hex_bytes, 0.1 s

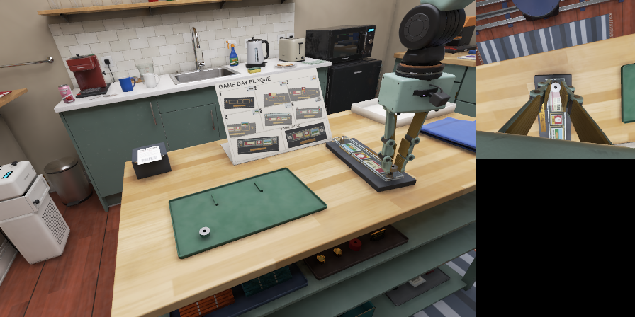R 403 388 585, 0 100 0, -100 0 -2, 25. Camera 464, -4 50 87, 100 9 0

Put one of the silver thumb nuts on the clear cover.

801800819800800800E97
